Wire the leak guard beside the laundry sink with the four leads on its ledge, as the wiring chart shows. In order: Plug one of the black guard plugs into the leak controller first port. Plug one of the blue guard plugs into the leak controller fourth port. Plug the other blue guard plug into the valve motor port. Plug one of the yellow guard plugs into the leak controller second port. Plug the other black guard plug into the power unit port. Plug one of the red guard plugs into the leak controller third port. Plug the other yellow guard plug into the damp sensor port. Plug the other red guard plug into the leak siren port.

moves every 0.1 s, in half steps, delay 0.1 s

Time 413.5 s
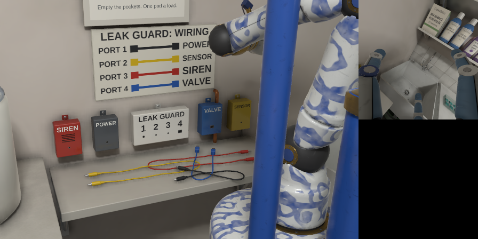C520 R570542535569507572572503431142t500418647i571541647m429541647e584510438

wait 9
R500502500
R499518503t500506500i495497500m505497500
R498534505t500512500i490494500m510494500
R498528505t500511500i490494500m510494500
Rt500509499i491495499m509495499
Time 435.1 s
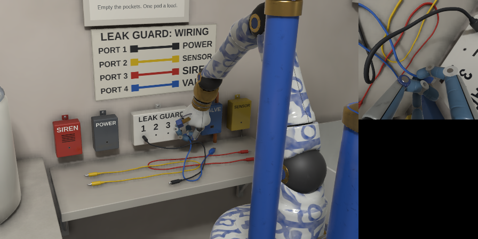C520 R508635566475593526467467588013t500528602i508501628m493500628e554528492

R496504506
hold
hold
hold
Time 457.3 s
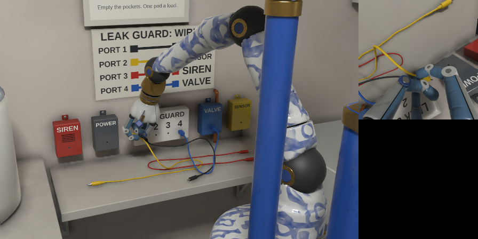C520 R470626549474594521428466561014t500528602i507499630m491499629e542531489

R577530533499556498500
R574540536498550496500
R547538539499532498500
R515528535501514497500
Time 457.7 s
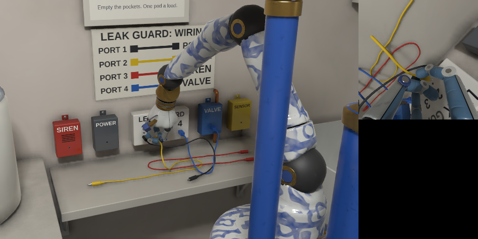C520 R484632556483595528453468582014t500528602i507499630m491499629e542530487

R501514524
hold
R498498501
hold
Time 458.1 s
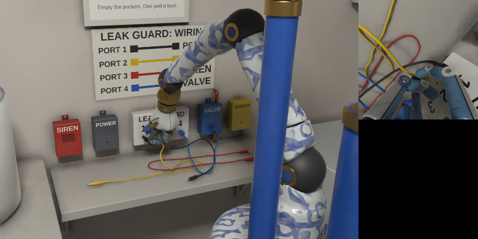C520 R486636561486595529458468585014t500528602i507499630m491499629e539532491

hold
hold
hold
hold
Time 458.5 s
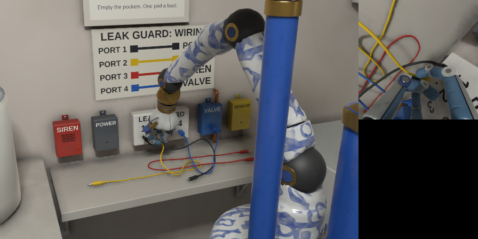C520 R486636561486595529458468585014t500528602i507499630m491499629e539532491

hold
R499496503
R497492508
R497490508
R497492508498498501500
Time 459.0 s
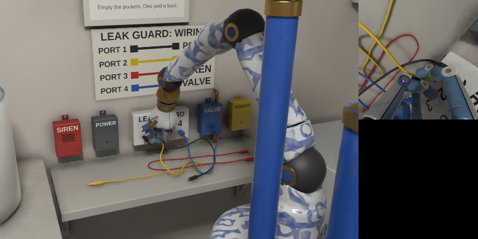C520 R485635562486595529458468585014t500528602i507499630m491499629e539532491

R497496508
R501502511
R503504510
R502502508
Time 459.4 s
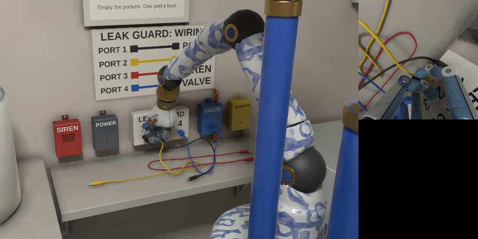C520 R485634564486595528457469585014t500528602i507499630m491499629e539533492

R497500508
R496498509
R495498512
R494500514
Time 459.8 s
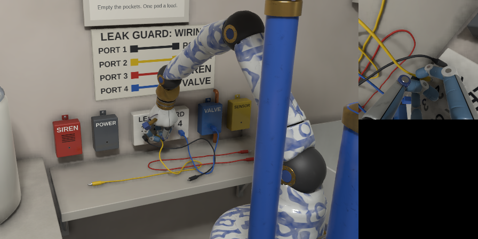C520 R485634565485595528457469585014t500528602i507499629m491498629e539534493

R492502520
R492500520
R493500522
R494502523
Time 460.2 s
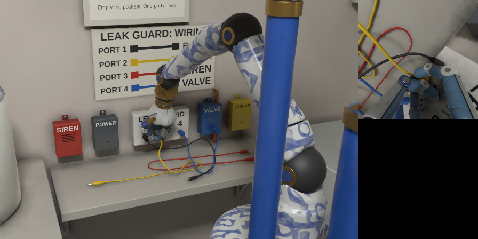C520 R484634567486595528457469585015t500528602i508496628m491494627e538535495

R495504521
Rt500500495
R498504514t500499494
R499504512t500499494
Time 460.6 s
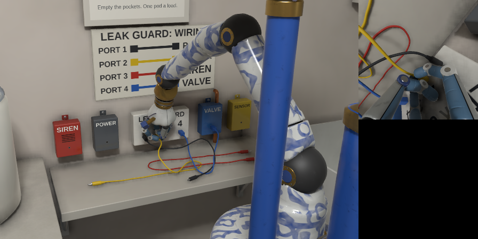C520 R483635568485595529457468584015t500527600i508495627m492494626e537536496

R500500504t500499494
R501498497t500502502
R503496492t500502507
R504498491
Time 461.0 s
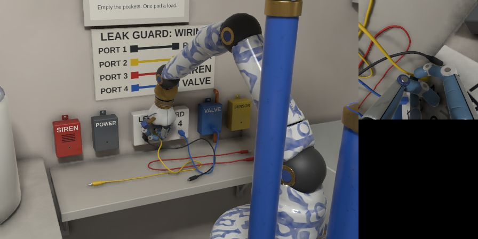C520 R483634568485595528457468585014t500527596i508496628m491495627e538535495

R504498494
hold
hold
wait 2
R499498503t500490514i500503503m502505504
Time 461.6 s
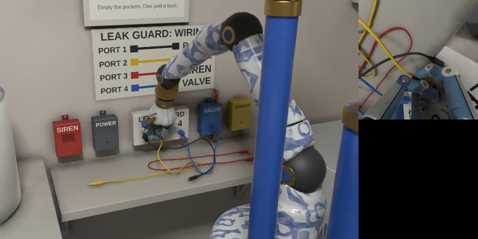C520 R484634567485595528457468585013t500528601i507499630m491499629e538535495

R498498505t500462531i506507504m497509505
R498496505t500459527i510510503m493513504
R497494504t500471515i509511502m492514503
R501488497t500479510i504507500m494511501
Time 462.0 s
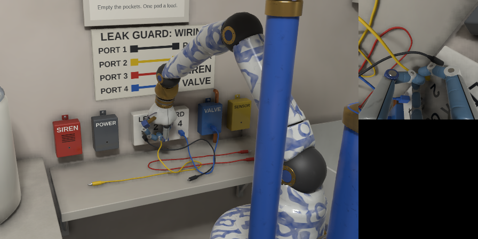C520 R484633567485595528457468585002t500500626i513504633m487504633e538535495

R504484491t500484507i500501499m497504499
R511482481502490499500t500487504i498498499m499501499
R519482470502478499500m502498499
R526484467501464502500t500498501m502496500
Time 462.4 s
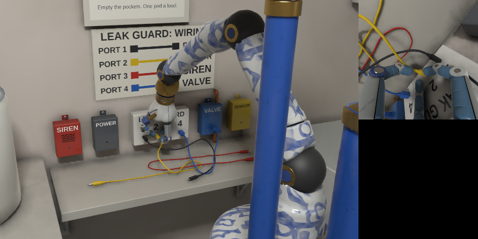C520 R485631565485595528455468584025t500478634i516510633m483513633e540533492

R530492467501452502500t500505499m502496500
R531496469500444500500t500507498
R531498469500442500500t500506498
R532500470498442501500
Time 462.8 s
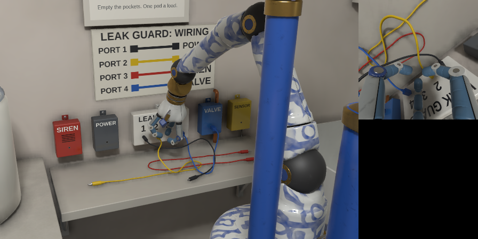C520 R490628558476594524432466565021t500480634i515509632m485509633e550528489

R532500470498442501500
R530500471499442503500
R530500471499442503500
R530500471498442501500
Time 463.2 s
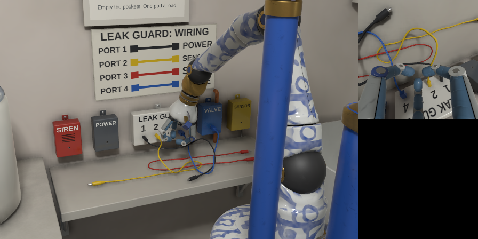C520 R497628552468594512412465532018t500483633i515509632m485508633e559526489

R530502471498444501500
R532502470499444503500
R532504470499442503500e513502504
R532504470498442501500
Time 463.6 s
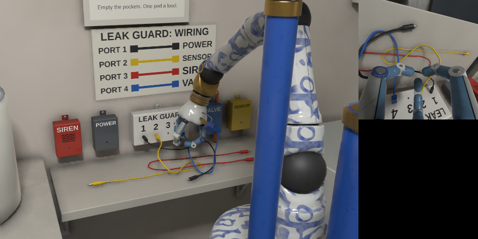C520 R503628545464593498407464494018t500483633i515509632m485508633e564526490

R531508469498442501500
R536516466498442501500
R536524464498444501500
R529526469498456501500
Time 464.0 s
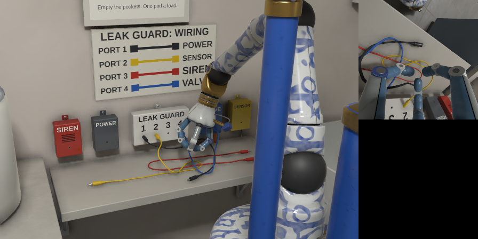C520 R510630538467593484418463457018t500483633i515509632m485508633e567527491

R520520478498472501500
R512510489497486499500
hold
hold
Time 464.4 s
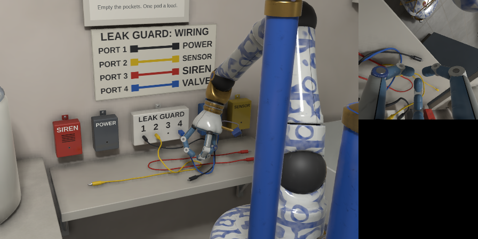C520 R515634534471593476430462440018t500483633i515509632m485508633e568528494

hold
Rt500512506
Rt500517499
Rt500523488
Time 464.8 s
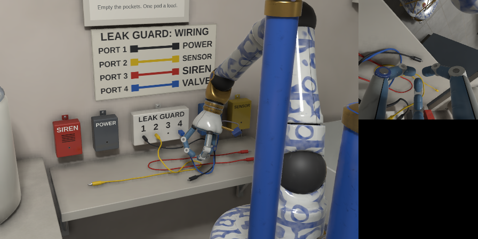C520 R515634534471593475430462440014t500489637i515509632m485508633e568528494

R500500500t500524482
Rt500521480
Rt500518480
Rt500513484
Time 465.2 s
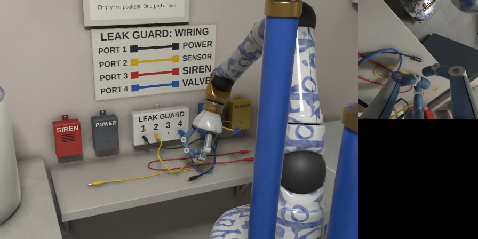C520 R515635534471593475430462440019t500519615i515509632m485508633e568528494

Rt500507491
hold
hold
R502524499
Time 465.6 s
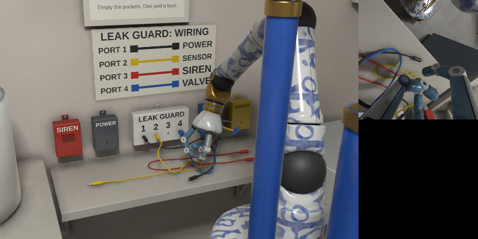C520 R515635534471593475430462440026t500528603i515509632m485508633e568528494

R504550500502502499500
R506564499500504500500
R508562498
R506548499t500500499
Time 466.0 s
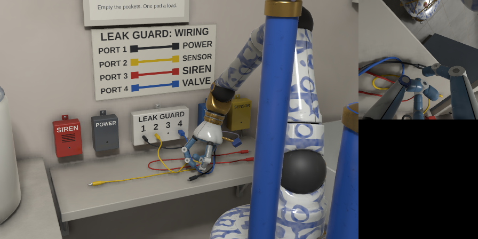C520 R516645534471593476429462441026t500528603i515509632m485508633e568530499

R502528499502502499500t500500498
R500514500
R500508500
Rt500500501
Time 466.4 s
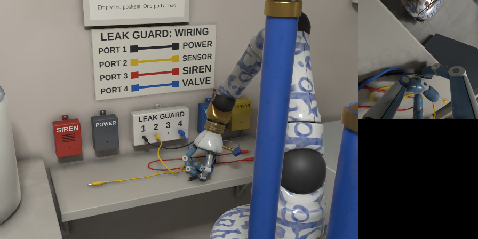C520 R516650533471593476428463441026t500528601i515509632m485508633e568533503

hold
hold
Rt500500501i491495502m509495502
R500500500i486492490m514492489
Ri485492488m515492488
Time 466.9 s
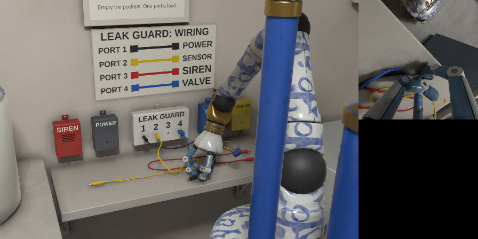C520 R516651534471593476428463441020t500528602i511506634m489506634e568533504

Rt500500499i486492487m514493487
Ri485496486m515496486
Ri483499486m517499486
Ri484500487
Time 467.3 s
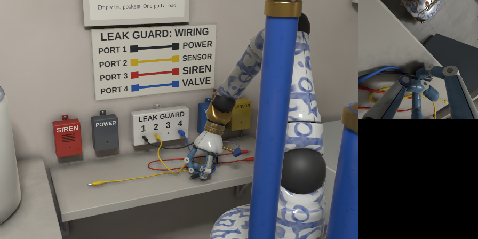C520 R516651534471593476428463441014t500528601i508499627m492499627e568533504

Rm516501488
Rt500500501
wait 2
R496480500500504500500
R489456501500512500500
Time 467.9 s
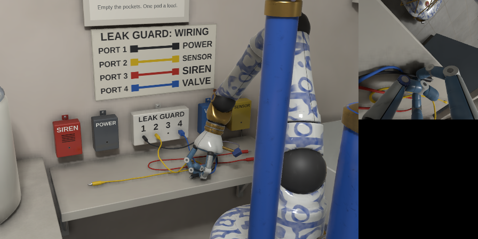C520 R516651534471593476428463441014t500528602i508500627m492500627e568533504

R477424503502526499500
R464404505502538499500
R453402504500550500500
R446414505500556500500
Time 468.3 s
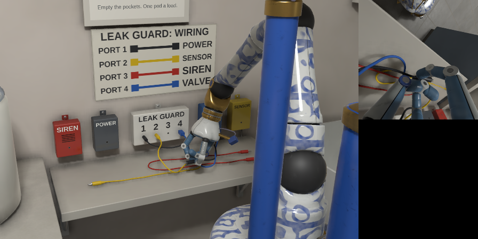C520 R512637534468593483419464454014t500529602i508500627m492500627e567527492

R442432505500558500500
R440450506500558500500
R439466508500558500500
R439476508500558500500
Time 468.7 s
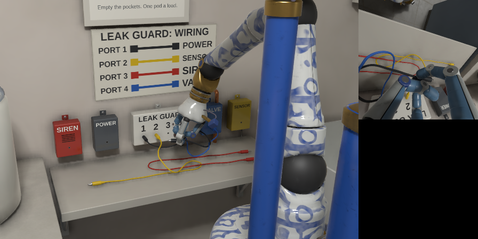C520 R500622535465594497407465490014t500529602i508500627m492500627e563523480

R438482507500558500500
R437486505500558500500
R436492506499558498500
R432498508500558500500
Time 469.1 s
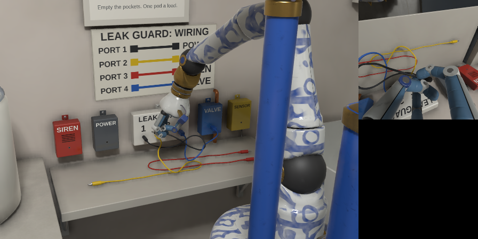C520 R487618537467594510411466529014t500528602i508500627m492500627e559523479

R426506508502560499500
R419514508502560499500
R406532509500558500500
R398548511500556500500
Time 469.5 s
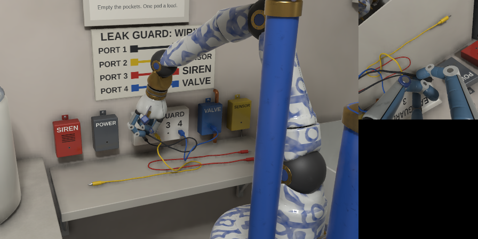C520 R475619538474594521427467559014t500529602i508500627m492500627e548526483

R396564512500552500500
R403570513502546499500
R433556523503528501500
R463536530501512502500
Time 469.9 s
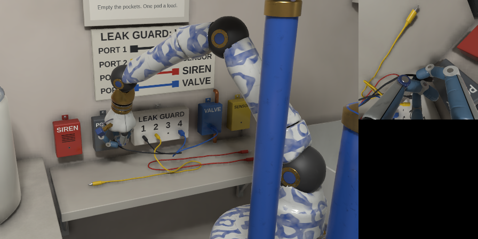C520 R454629541485595528454469583014t500529602i508500627m492500627e526538489

R488516522
hold
R500500500503500501500
hold
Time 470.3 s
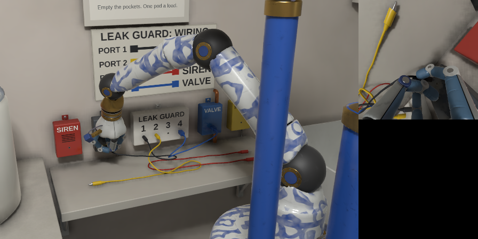C520 R447636545487595529462469587014t500529602i508500627m492500627e521544492

hold
R500496504497502499500
R497492508495506498500
R496490511495506498500
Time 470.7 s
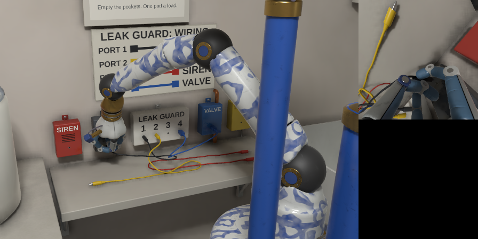C520 R447636545487595529462468587014t500529602i508500627m492500627e521544492

R496490511495506498500
R500494509
R500502509
R500504509
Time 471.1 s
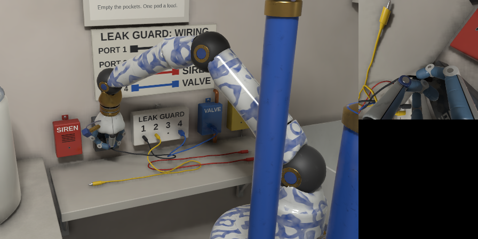C520 R446634547490596526465472589014t500528602i508500627m492500627e520546494

R500504509
R499502507
R497498508
R495498512
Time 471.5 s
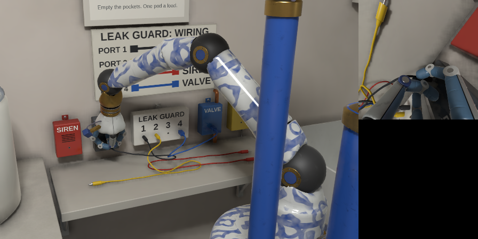C520 R446635549490596526465472590014t500529602i508500627m492500627e519547495

R494498514
R494500519
R495502521
R494502523
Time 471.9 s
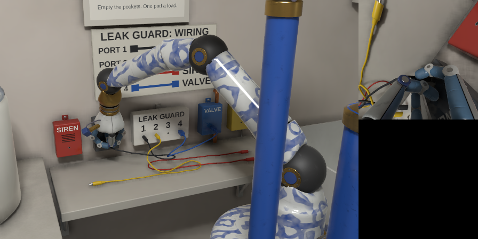C520 R446635550490596526465472589014t500528602i508497625m491498625e519548496

R494502523
R497502520t500499496
R498504519t500499495
R497504517t500499495
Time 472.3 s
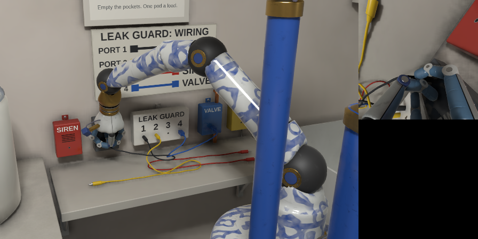C520 R445635552489596527465471589014t500526602i508496624m491496624e518549497

R497502513t500500493
R500500504t500500493
R503496496t500502500
R504496491
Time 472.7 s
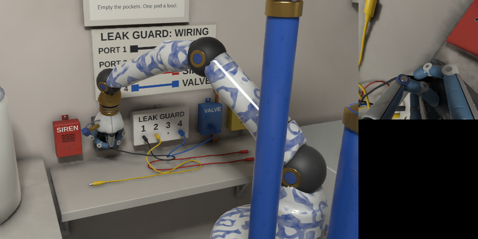C520 R445635552489596527465471589014t500526593i508495624m491496624e518549497

R504496489
hold
hold
hold
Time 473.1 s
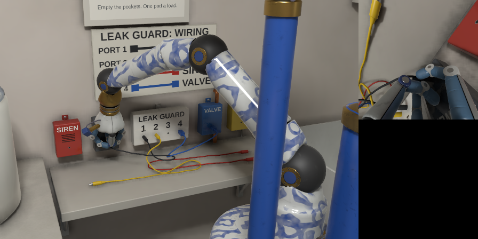C520 R446635550490596526466472589013t500527596i508500626m492500627e519548496

R500498500t500490518i501504507m499504507
R497496504t500463535i507508508m494508508
R498494505t500460531i510510507m491510507
R499494503i509511504m492510504
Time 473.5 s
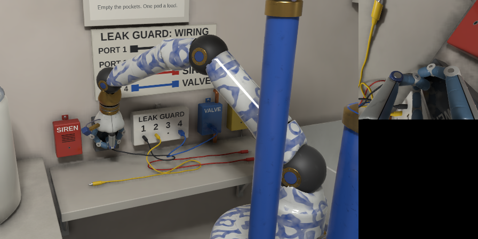C520 R445634550490596526465472589004t500505623i512504632m488503632e519548496

R503490496t500480508i503505501m496507501
R507484492500502500500t500486506i499500499m501500499
R527478491500510500500t500489504i497497498m502498498
R553476493500518500500m502497498
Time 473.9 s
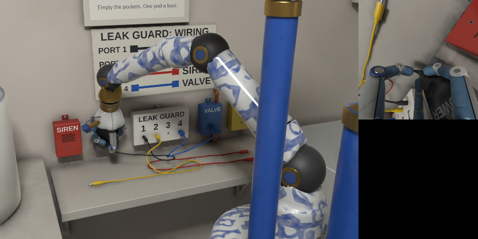C520 R446631550490596526467472590024t500479634i516510634m483511634e520547495

R589482507503532501500t500503499
R616490522503546501500t500506498
R630494531504552500500t500506498
R632498534504554498500
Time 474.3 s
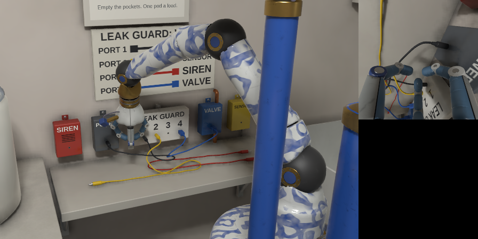C520 R466629552496595530491470595020t500481633i515508633m485509633e528538490

R633498536504554498500
R633498538504554498500
R631498537504554498500
R629500538503554496500
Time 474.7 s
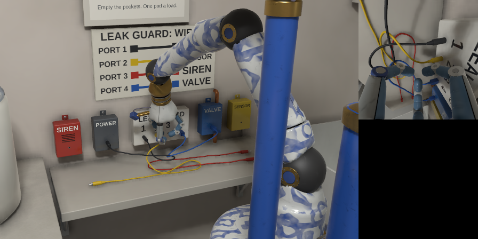C520 R493628560508595532526467591018t500483632i515508633m485509633e536532487

R629502538503552496500
R629504538503552496500
R629504538503550496500
R631508537503550496500
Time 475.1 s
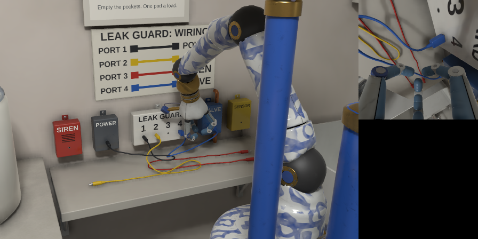C520 R520629568521594528558465574018t500483632i515508633m485509633e541530488

R628516536503546496500
R623524534503540496500
R597524527501528497500
R565516518501518497500
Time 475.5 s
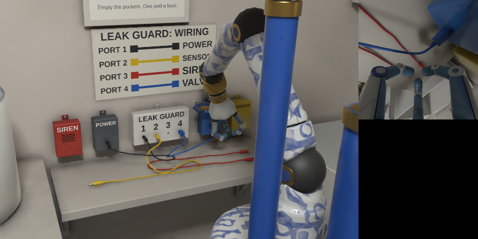C520 R547633576530593521577463553018t500483632i515508633m485509633e544532494

R531508509
R508502503502504499500
hold
R499500498
